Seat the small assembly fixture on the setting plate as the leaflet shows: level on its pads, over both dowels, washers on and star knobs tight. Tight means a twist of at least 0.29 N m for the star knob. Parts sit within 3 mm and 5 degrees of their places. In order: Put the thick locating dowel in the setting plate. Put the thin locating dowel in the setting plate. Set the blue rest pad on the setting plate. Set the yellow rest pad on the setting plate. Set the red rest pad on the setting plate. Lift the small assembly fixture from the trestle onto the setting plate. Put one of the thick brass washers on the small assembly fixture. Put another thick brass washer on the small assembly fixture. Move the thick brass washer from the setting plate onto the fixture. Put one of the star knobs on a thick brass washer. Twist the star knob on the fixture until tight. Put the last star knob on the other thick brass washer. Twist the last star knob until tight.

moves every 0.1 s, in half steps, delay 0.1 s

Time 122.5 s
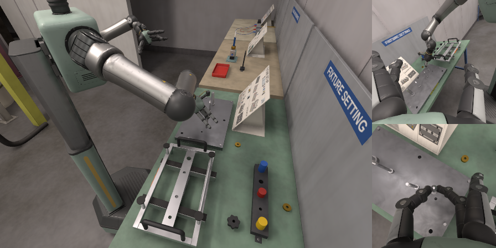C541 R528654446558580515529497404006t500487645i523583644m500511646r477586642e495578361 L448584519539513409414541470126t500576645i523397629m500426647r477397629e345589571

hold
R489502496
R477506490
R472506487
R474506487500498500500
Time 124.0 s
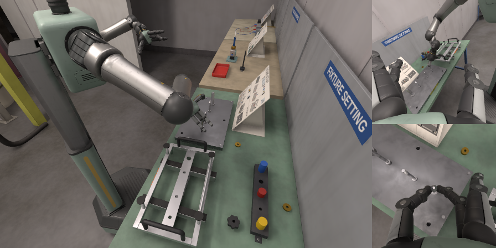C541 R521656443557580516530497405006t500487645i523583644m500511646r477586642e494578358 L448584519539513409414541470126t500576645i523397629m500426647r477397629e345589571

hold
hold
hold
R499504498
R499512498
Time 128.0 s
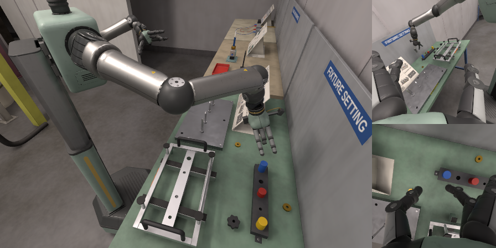C541 R582640383534594499497500400048t500466645i523603629m500532647r477598633e493563351 L448584519539513409414541470126t500576645i523397629m500426647r477397629e345589571

R509556454499504506500
R508548478r500506494
R506530495
R498514501r500504496
Rr500504496
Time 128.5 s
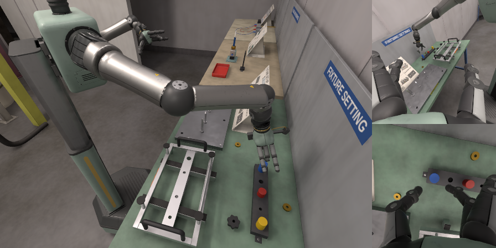C541 R585651377531595499495500400048t500466645i523601630m500532647r477599632e494566354 L448584519539513409414541470126t500576645i523397629m500426647r477397629e345589571

hold
Rr500504496
R498496501
hold
R500508500
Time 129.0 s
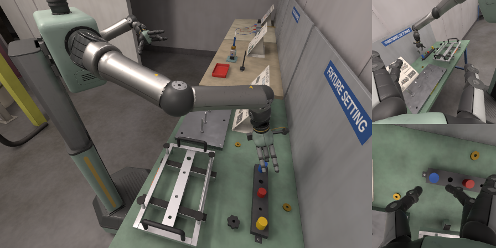C541 R585651376531595499495500400048t500466645i523601630m500532647r477598633e494566354 L448584519539513409414541470126t500576645i523397629m500426647r477397629e345589571

R503526500r500504496
R506542501
R508552501
R510552500
R507546499r500504496
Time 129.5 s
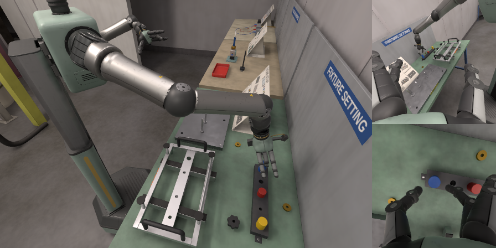C541 R588663376531595499495500400048t500466645i523601630m500532647r477598633e497572360 L448584519539513409414541470126t500576645i523397629m500426647r477397629e345589571

R504536499t500504500m500496500r500505496
R504526499t500508500m500492500
R503516500t500511500m500489500
Rt500504499i500501499m500495499
Rt500509498i500499501m500488497r500499500
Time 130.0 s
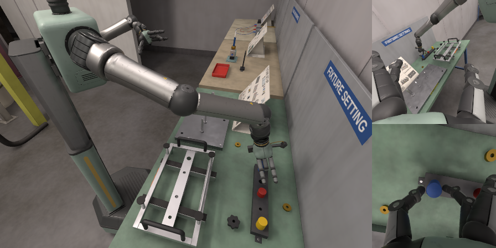C541 R589670376531595499495500400032t500474645i523601630m500523647r477601630e498575365 L448584519539513409414541470126t500576645i523397629m500426647r477397629e345589571

Rt500503500i500501499m500499500r500501499
Rt500502499m500496499
Rt500507498i500499500m500487496r500501499
Rt500513495i500496503m500478491r500497502
Rt500515495i500494505m500476490r500494505
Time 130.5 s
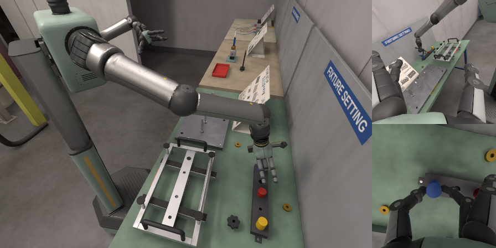C541 R589670376531595498495500400026t500477644i523597634m500521646r477598634e498575365 L448584519539513409414541470126t500576645i523397629m500426647r477397629e345589571

R498490501t500516495i500495504r500494504
R498478501t500515495i500496503m500477491r500496503
R496466501r500497502
R494462499i500497502r500495503
R494458499r500497502
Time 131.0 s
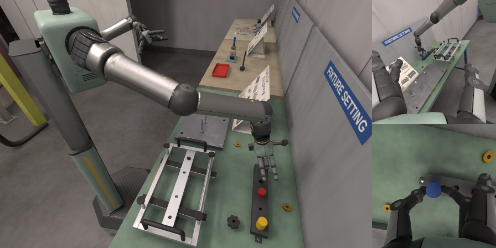C541 R589664376531595498495500400026t500477644i523590640m500521646r477588640e498573363 L448584519539513409414541470126t500576645i523397629m500426647r477397629e345589571

R496458501r500497502
R497466500i500499501r500497502
Rt500514495i500498501m500478491r500498501
hold
Ri500500499
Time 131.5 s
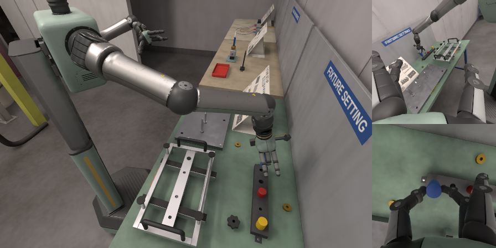C541 R590660376531595499495500400026t500477644i523584643m500521646r477586642e497571361 L448584519539513409414541470126t500576645i523397629m500426647r477397629e345589571

Rr500498501
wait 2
R494492502i500505497r500498501
hold
R493494501
Rr500498501
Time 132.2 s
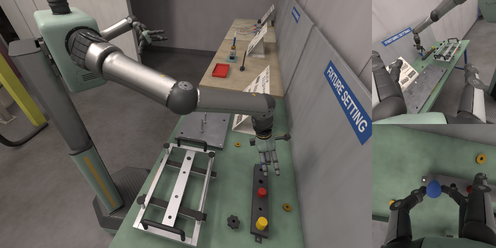C541 R589659376531595499495500400026t500477644i523588641m500521646r477583643e497570360 L448584519539513409414541470126t500576645i523397629m500426647r477397629e345589571

hold
R495494504
R489494524500498500500
R477494552500496500500
R466494579500494500500
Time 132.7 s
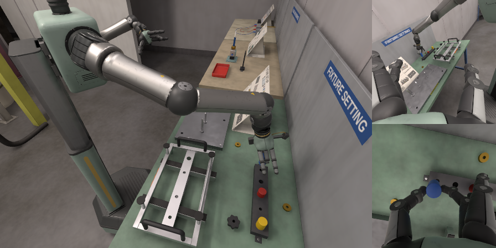C541 R587659382531595499496500400026t500477644i523589640m500521646r477582644e497571360 L448584519539513409414541470126t500576645i523397629m500426647r477397629e345589571

R458492598500490500500
R454492609498488501500
R453492614498488501500
R453492617501486502500
R453492614501484502500
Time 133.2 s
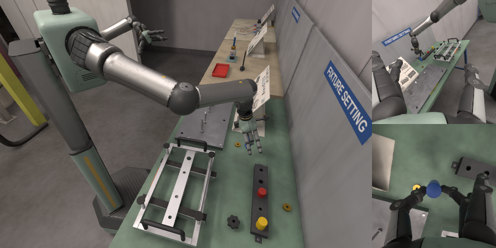C541 R574658415530595502509500400026t500477644i523589640m500521646r477582644e498573364 L448584519539513409414541470126t500576645i523397629m500426647r477397629e345589571

R453492611500486500500
R452492616500486500500
R453492614500486500500
R453492614501486502500
R455492613500486503500
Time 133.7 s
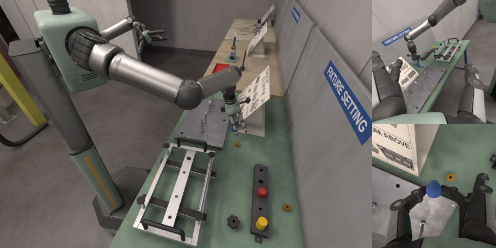C541 R563658443529596506520500402026t500477644i523589640m500521646r477582644e502577378 L448584519539513409414541470126t500576645i523397629m500426647r477397629e345589571

R455492613500486500500
R458494601500490500500
R462498587500492500500
R476510553
R488520517
